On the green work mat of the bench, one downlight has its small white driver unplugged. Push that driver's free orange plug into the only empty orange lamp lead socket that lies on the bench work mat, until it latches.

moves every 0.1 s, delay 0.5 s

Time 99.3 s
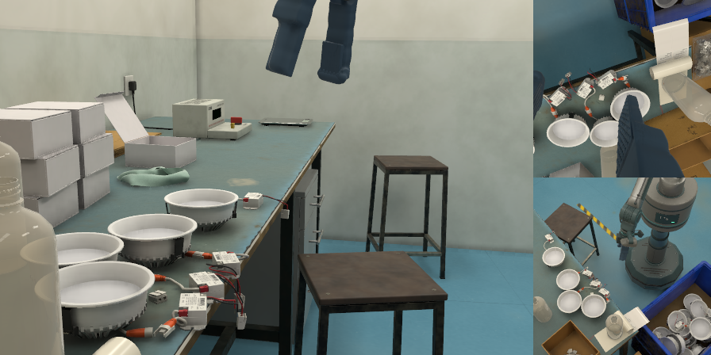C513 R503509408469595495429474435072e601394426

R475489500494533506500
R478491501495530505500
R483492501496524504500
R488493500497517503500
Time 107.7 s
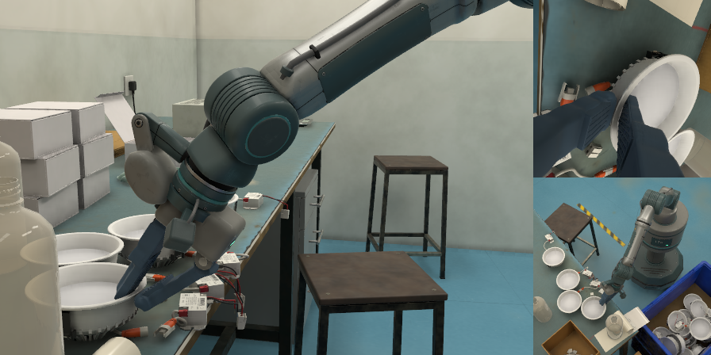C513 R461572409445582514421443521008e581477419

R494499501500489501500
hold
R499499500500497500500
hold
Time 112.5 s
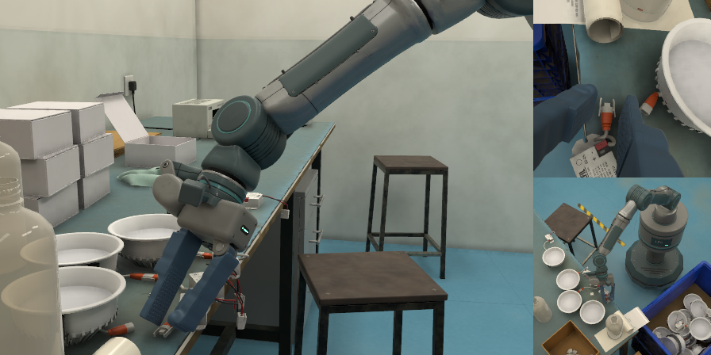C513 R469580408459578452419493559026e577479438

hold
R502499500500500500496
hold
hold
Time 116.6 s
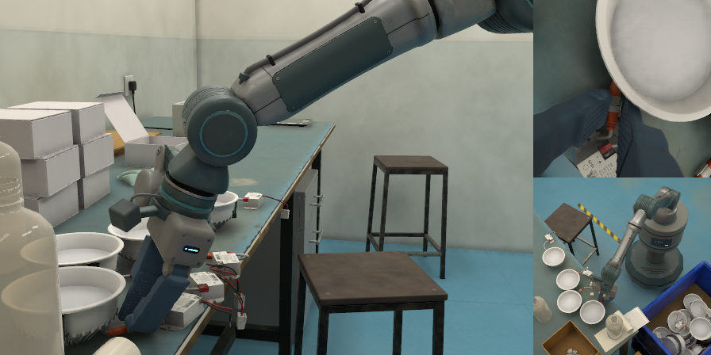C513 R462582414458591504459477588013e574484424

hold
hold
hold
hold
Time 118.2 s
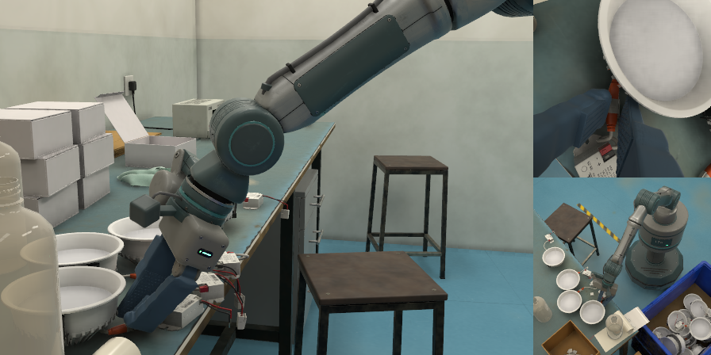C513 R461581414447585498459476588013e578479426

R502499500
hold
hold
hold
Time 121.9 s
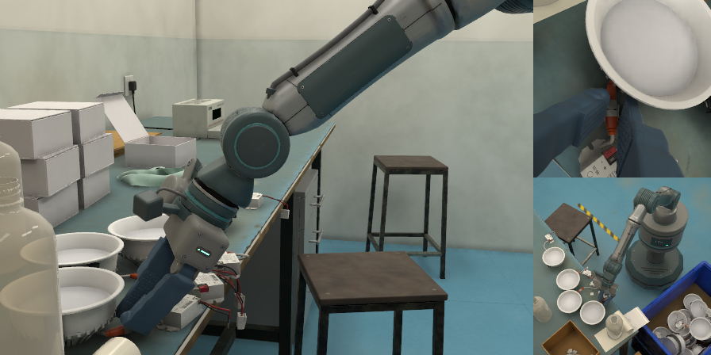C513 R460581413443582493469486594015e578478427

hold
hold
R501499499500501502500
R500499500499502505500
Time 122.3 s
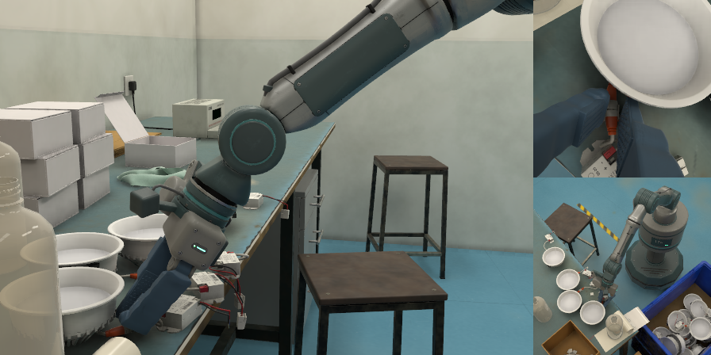C513 R460581412444583492473491596015e578479427

R500499500498502506500
R501499501498502506500
R500499500
hold
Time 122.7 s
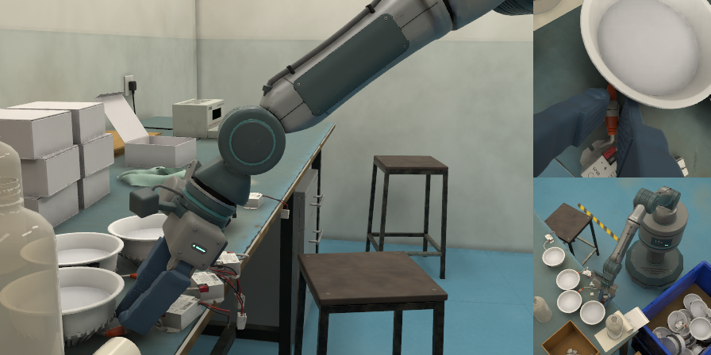C513 R460581412444582492473491596015e578479427

hold
hold
hold
hold
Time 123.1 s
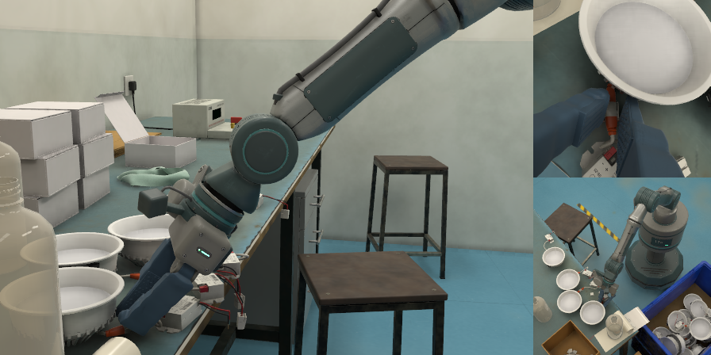C513 R460581412438578492476491597015e579478427

R502499500
hold
R502499501
hold
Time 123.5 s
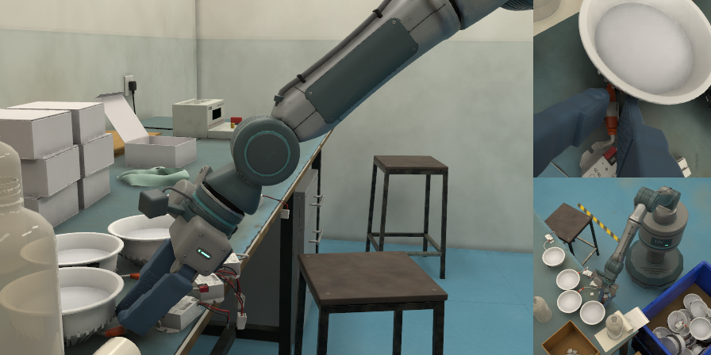C513 R460581412437578492476491597015e579477427

hold
hold
R502498500
hold
R503497501
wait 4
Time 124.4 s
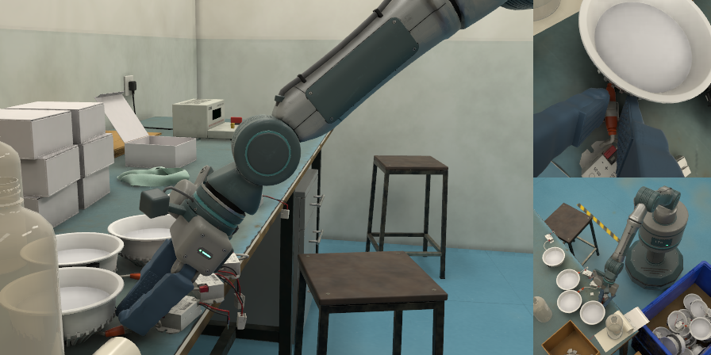C513 R460581412438578492476491597015e579477427

R501498500500500501508
R501497501
R503494501500499500500
R505490501500498500512
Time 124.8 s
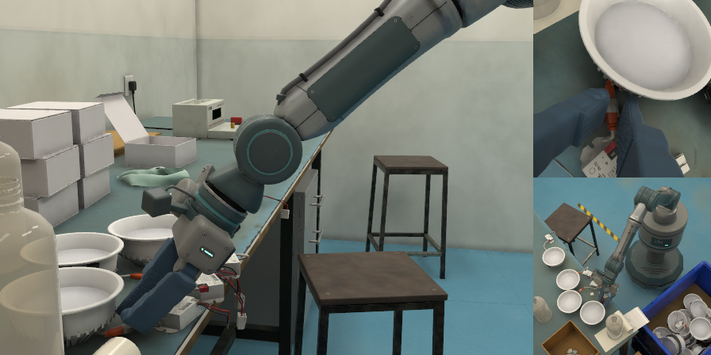C513 R461581413438578492476491597014e579477427

R509484501500495500500
R512480501499492500500
R509483500
R504492500500497500500
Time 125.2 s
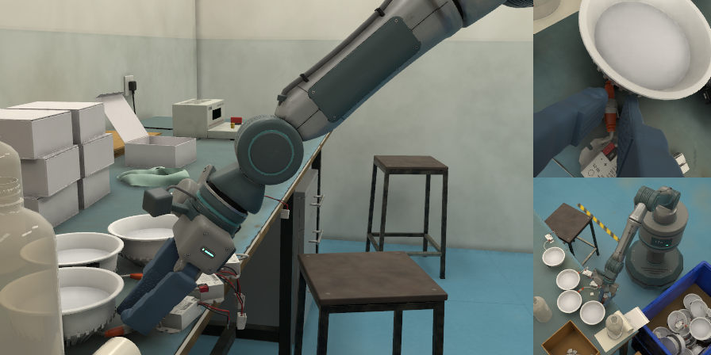C513 R461580413437577492476491597022e580477427

hold
R501499500
hold
R501501499502499497496
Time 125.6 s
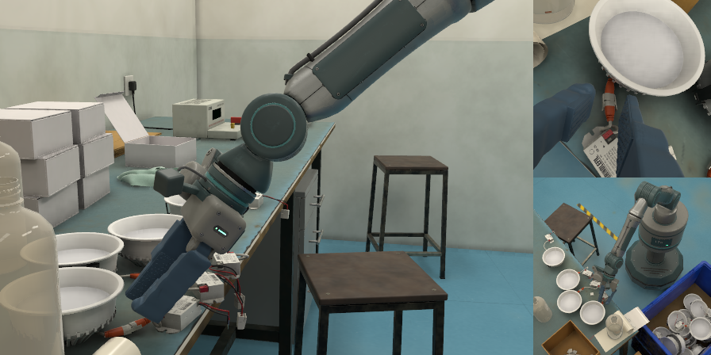C513 R464574413438577487469491595028e583473429

R499507499507497491500
R498511499512496487493
R498511500514496486500
R499509500514497486500
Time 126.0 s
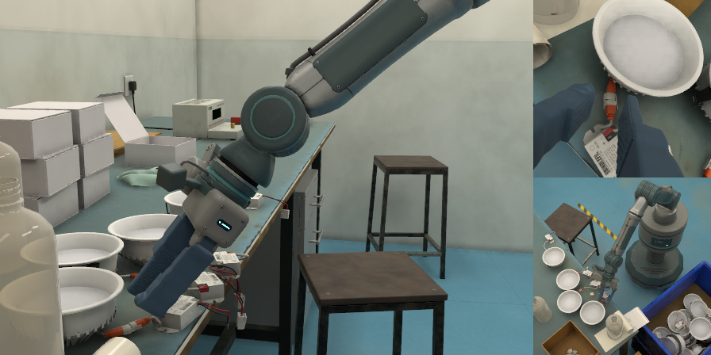C513 R464574413438578486468491594028e584472430

R500506501513498486500
R501504501510499488500
R501501500
hold
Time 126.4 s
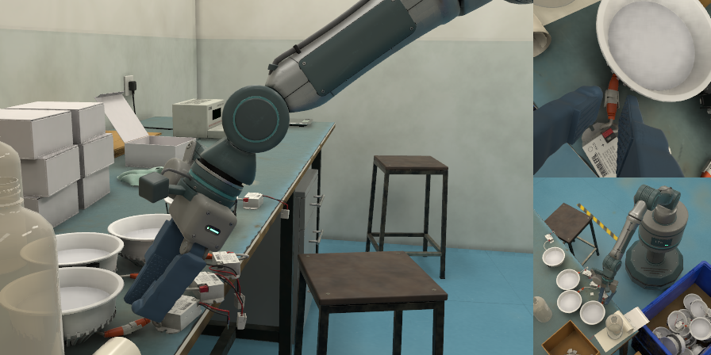C513 R463577413449586493462485591021e580475428

hold
hold
R501501500
R500503501
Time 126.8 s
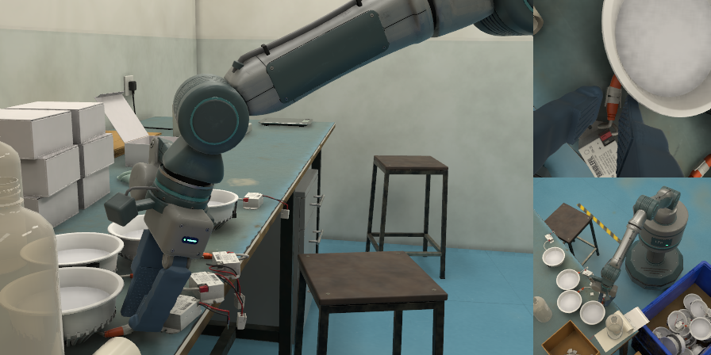C513 R463580413465594506457478588021e574485424

R499504501
R499503501500500500493
R500501499501500500500
R501499499502500501500
R502499498502499501500
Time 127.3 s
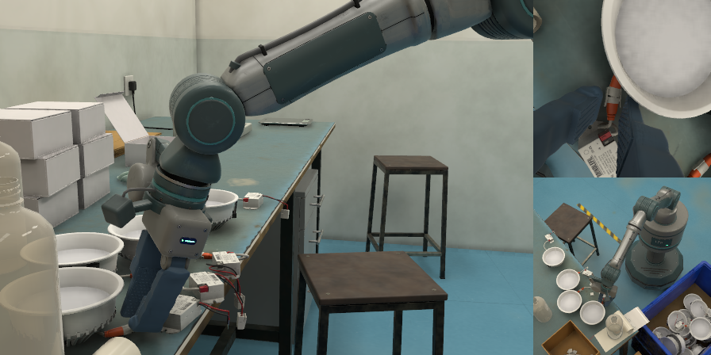C513 R463580413466594506457478587021e573486423

R502500499502500501500
R502500499502500501500
hold
hold
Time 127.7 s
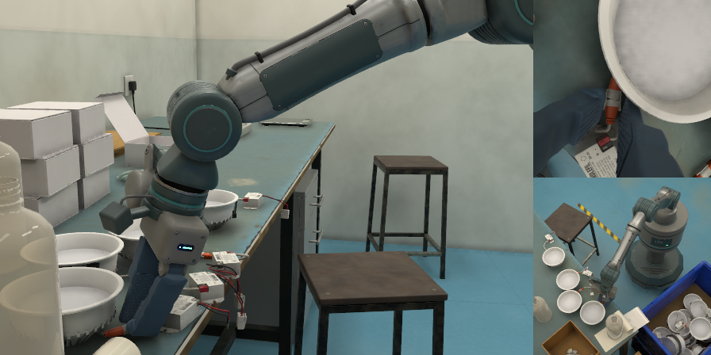C513 R462582414466594507457478587014e572488423

R501499499500499501500
R501498499501498502500
R500497500501498502500
R500496500501497503500
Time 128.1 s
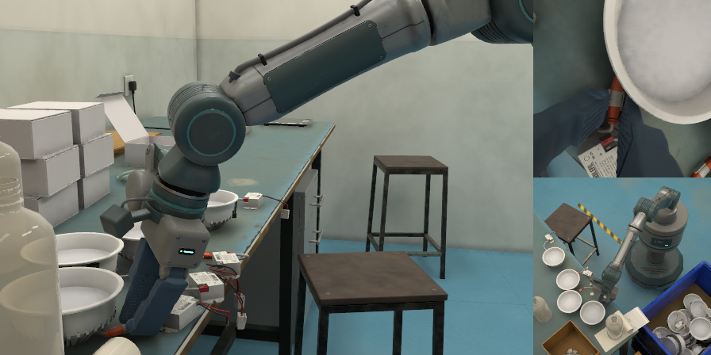C513 R462582413465593509457475587015e573487422

R500496500501497503500
R500496500501497503500
R500497500501497503500
R500498501501498503500
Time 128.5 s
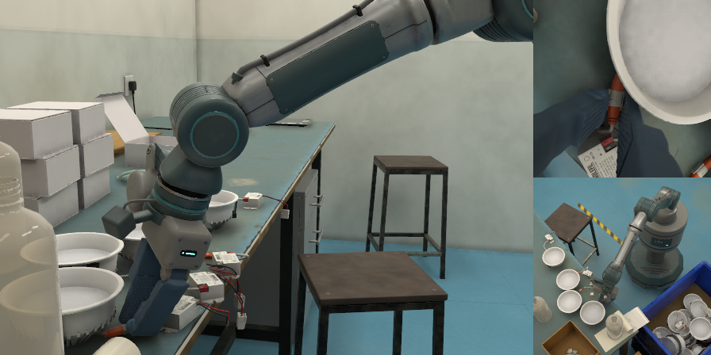C513 R462582413463592510456473586015e573487422

R501498500
hold
hold
hold
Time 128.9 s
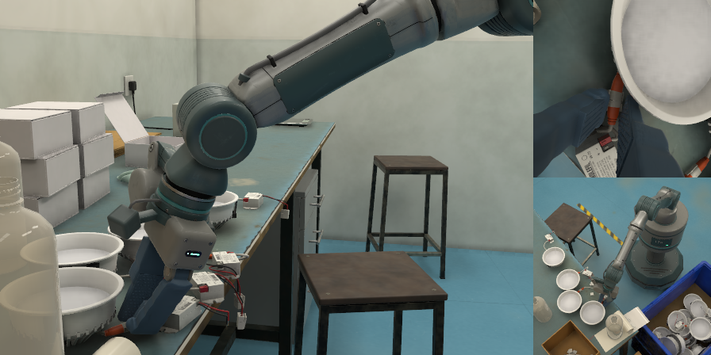C513 R462582413460591510454471584015e574485422

R502498501
hold
R503498501
R503498501
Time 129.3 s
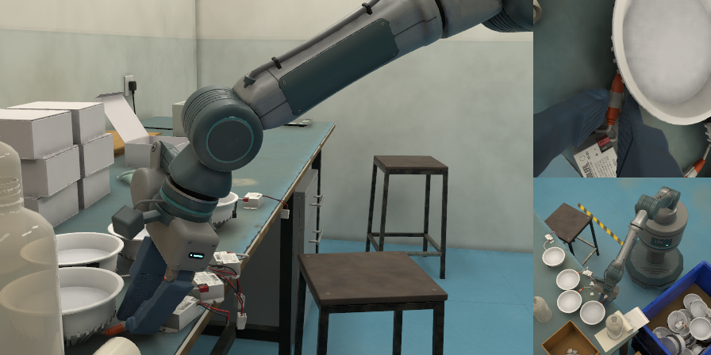C513 R461581413457590510453469582015e575484422

hold
hold
hold
hold
R501498500500499501505
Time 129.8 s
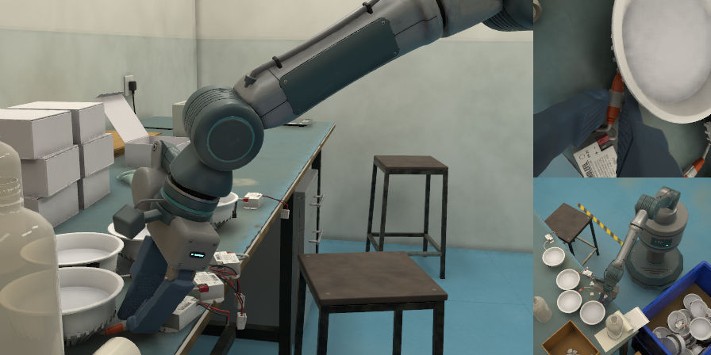C513 R462581414457590510453469582014e575484422

R502496500
R503494500499500500500
R504491499498500499506
R507487498497500498500
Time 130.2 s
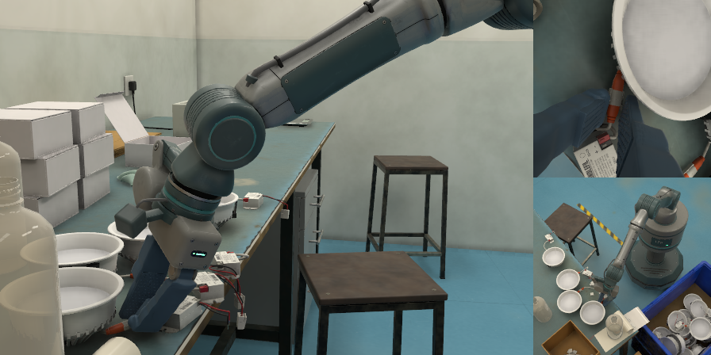C513 R462581414457590510453469582014e575483422

R509483497497500498500
R508486498
R504494499499500499500
hold
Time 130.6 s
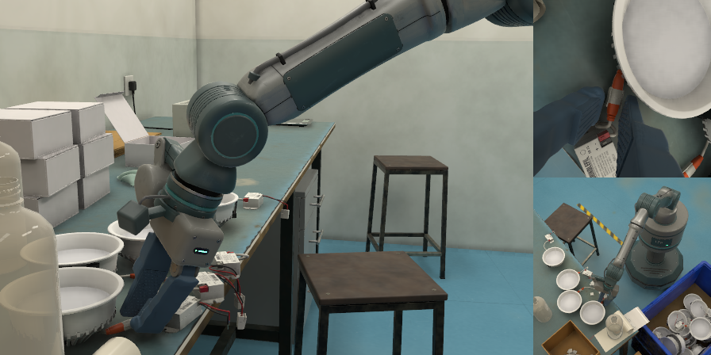C513 R462580414457590509452469582023e576482423

R501498500
hold
R505493500500500500511
R509487499
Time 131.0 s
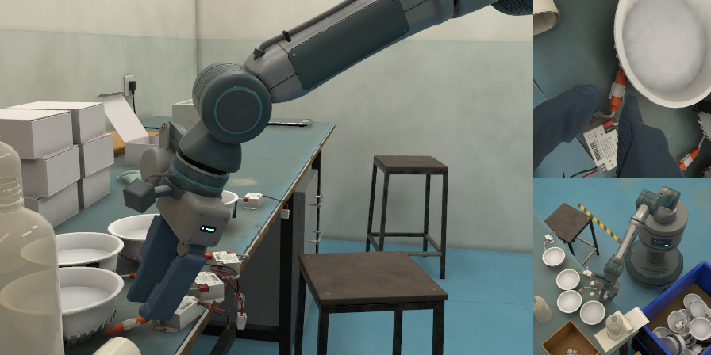C513 R465575413459591506452473583025e578479423

R517476498500500500538
R526468498500499500500
R530463498500498500535
R530464498500497500500
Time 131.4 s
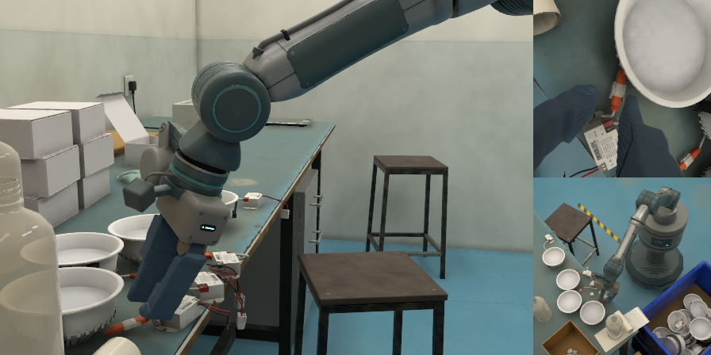C513 R465575413459591505452473583025e578479424

R524471498
R517480499
R509489499
R504495500
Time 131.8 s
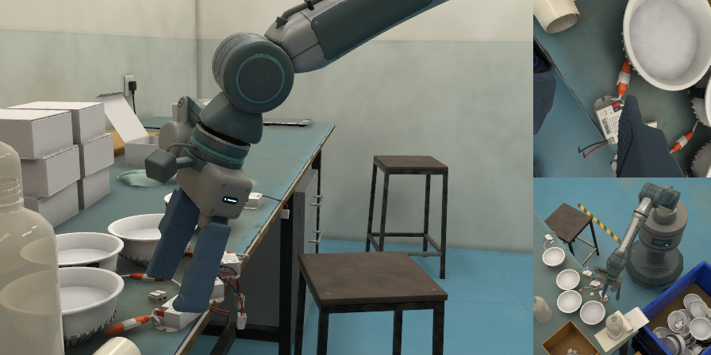C513 R471568413459591505451473583063e584472424

hold
hold
hold
hold
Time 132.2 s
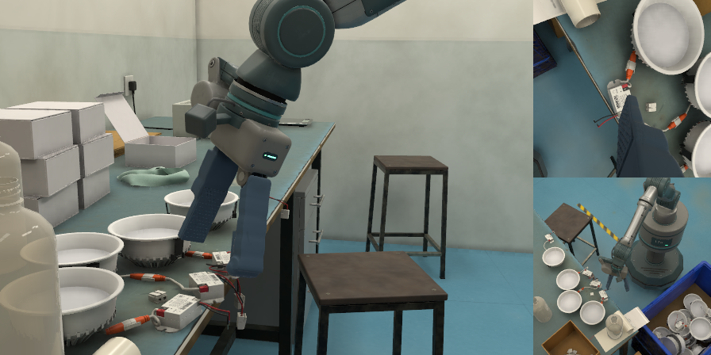C513 R481556412459591504449473582089e594462425

hold
hold
hold
hold
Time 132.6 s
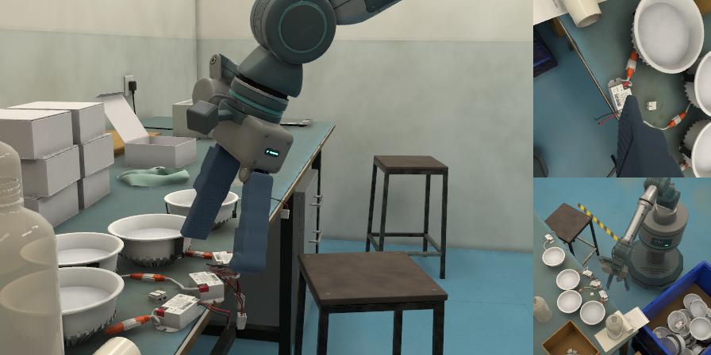C513 R481555412459591504449473582089e595462425

hold
hold
hold
hold
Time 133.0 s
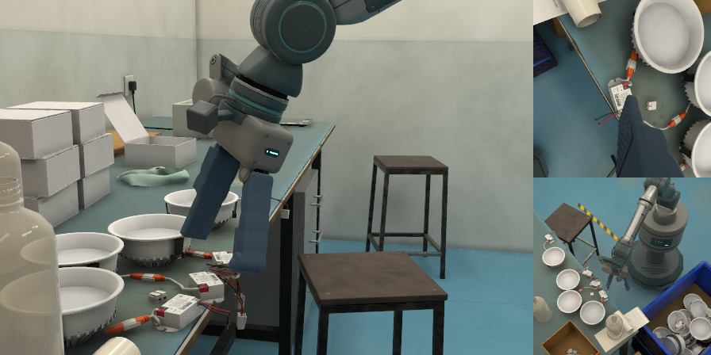C513 R481555412459591504449473582089e595462425

done
